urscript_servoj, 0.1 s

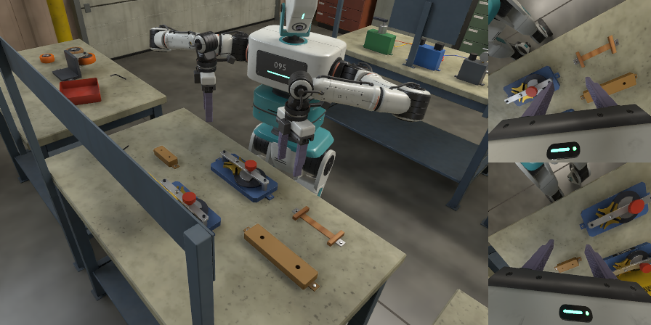R joints 98 49 -76 127 107 -103 126, 335 -179 188, 0 0 -100, 72 70 0, 80. L joints 109 49 -94 109 105 -96 -149, 421 212 188, 0 0 -100, 49 87 0, 80. Torso joints 374. Base. Camera 1233 588 862, -66 -44 -61, -58 82 3
servoj([1.7101, 0.8549, -1.3185, 2.2100, 1.8592, -1.7965, 2.1988]) # right
rq_move(96) # right
servoj([1.9049, 0.8561, -1.6334, 1.9018, 1.8400, -1.6758, -2.5993]) # left
rq_move(95) # left
set_torso([0.374])
set_base([0.000, 0.000, 0.0000])

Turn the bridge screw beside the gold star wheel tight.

halt
